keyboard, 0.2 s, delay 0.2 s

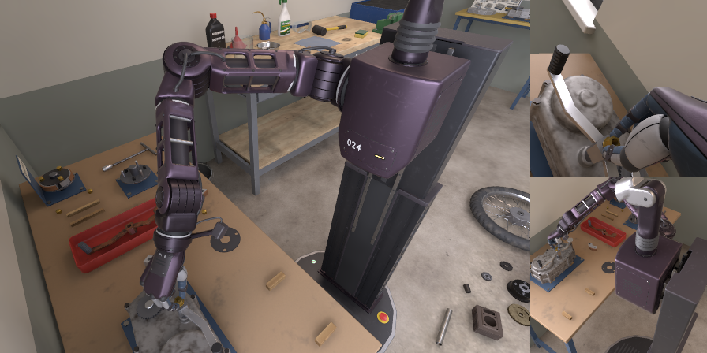R -168 519 238, 5 100 -1, -40 1 -92, 2, tips 12 28 105, 13 49 105, 6 36 59, -8 34 53, -17 33 47. Base. Camera 1490, -1 66 75, 100 1 0

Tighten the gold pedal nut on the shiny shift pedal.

> e24 x2 thumb 1 4 -1 index 1 -3 -1 middle 0 0 -1 ring 0 0 -1
